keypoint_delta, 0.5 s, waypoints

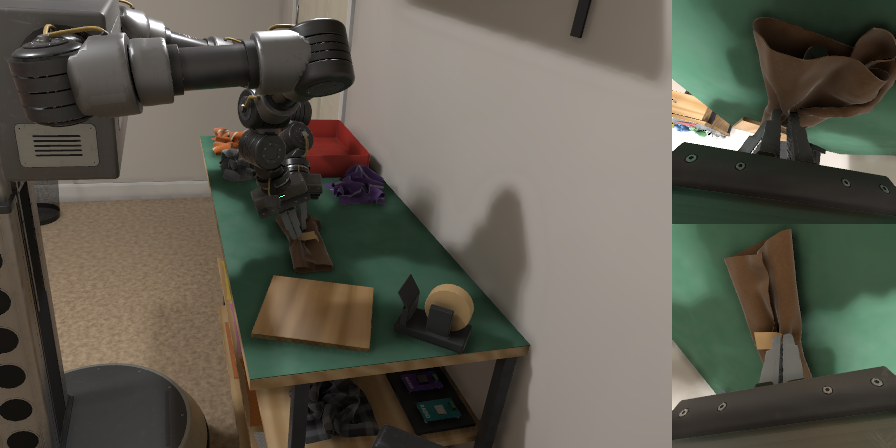R -41 567 1099, 35 93 14, -90 38 -23, 1. L -36 575 1144, 13 71 -70, 97 6 24, 9. Base. Camera 608, 4 44 90, 100 -8 0

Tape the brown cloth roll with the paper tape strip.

R530497511439523479445511480 L500501500505500501496500499 B500500500
